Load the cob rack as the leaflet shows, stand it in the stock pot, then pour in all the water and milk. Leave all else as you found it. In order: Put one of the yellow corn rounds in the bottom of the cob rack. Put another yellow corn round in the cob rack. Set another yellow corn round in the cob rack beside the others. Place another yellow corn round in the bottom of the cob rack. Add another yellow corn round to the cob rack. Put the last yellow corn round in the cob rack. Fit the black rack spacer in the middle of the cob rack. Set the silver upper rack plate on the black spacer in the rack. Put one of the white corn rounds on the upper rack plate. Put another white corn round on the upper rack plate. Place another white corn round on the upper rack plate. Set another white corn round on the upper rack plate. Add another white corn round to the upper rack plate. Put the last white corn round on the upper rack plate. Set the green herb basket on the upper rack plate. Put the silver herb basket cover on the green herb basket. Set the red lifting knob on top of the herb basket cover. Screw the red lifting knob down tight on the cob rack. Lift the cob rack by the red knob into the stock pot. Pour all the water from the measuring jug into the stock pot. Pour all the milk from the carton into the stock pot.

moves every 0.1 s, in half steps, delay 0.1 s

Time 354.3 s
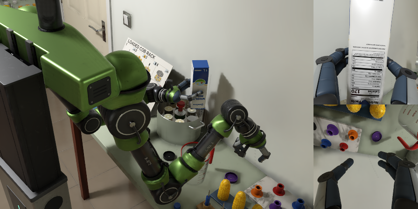C536 R593713471519594528417500556058t500462646i512536647m488537646e510721439 L552697561593462501504507400061t500543645i512464646m488464646e431719526

hold
hold
hold
hold
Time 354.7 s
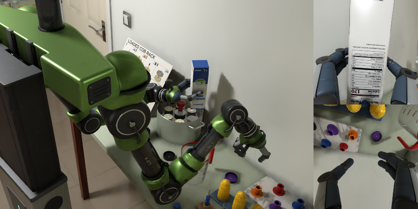C536 R593713471519594528417500556058t500462646i512536647m488537646e510721439 L552697561593462501504507400061t500543645i512464646m488464646e431719526

hold
hold
hold
hold
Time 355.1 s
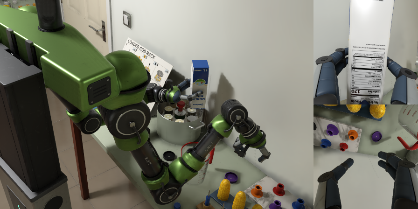C536 R593713471519594528417500556058t500462646i512536647m488537646e510721439 L552697561593462501504507400061t500543645i512464646m488464646e431719526

hold
hold
hold
hold
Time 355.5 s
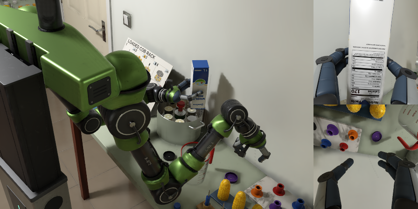C536 R593713471519594528417500556058t500462646i512536647m488537646e510721439 L552697561593462501504507400061t500543645i512464646m488464646e431719526

hold
hold
hold
hold
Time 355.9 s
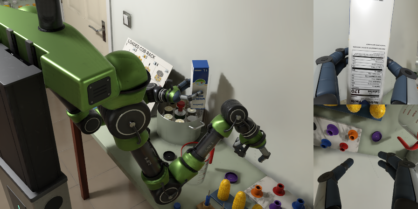C536 R593713471519594528417500556058t500462646i512536647m488537646e510721439 L552697561593462501504507400061t500543645i512464646m488464646e431719526

hold
hold
hold
hold
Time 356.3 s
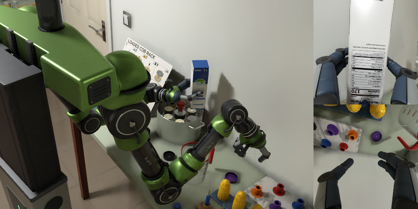C536 R593713471519594528417500556058t500462646i512536647m488537646e510721439 L552697561593462501504507400061t500543645i512464646m488464646e431719526

hold
hold
hold
hold
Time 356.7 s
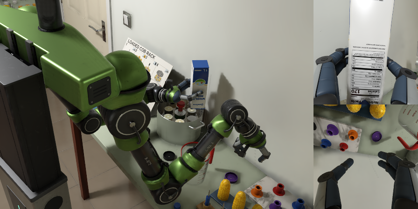C536 R593713471519594528417500556058t500462646i512536647m488537646e510721439 L552697561593462501504507400061t500543645i512464646m488464646e431719526

hold
hold
hold
hold
